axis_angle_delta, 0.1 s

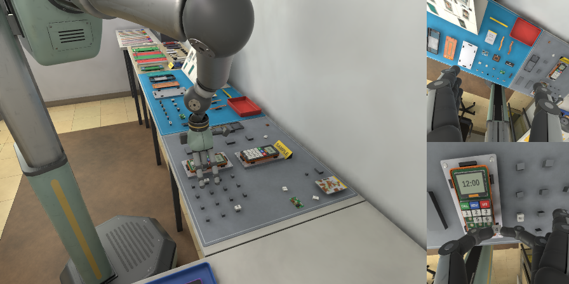R 264 -363 41, 1 0 -100, -36 -93 -1, 10, tips 0 -16 129, 23 95 135, 0 11 130, -23 94 137. L 596 51 429, 0 0 -100, 0 -100 0, 126, tips 0 76 145, 23 -74 147, 0 -74 147, -23 -74 147. Base. Camera -113 -866 557, 54 63 -56, 76 -65 0

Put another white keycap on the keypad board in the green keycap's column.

right position: 2.4 3.3 -0.2; rotation: -0.09 -0.01 1.00 0.7; gripper: 0.7; thumb: 0.0 0.2 -0.1; index: 0.0 0.0 0.0; middle: 0.0 -0.1 0.0; ring: 0.0 0.5 -0.3
left position: -0.1 0.1 0.0
base: 0.0 0.0 0.0
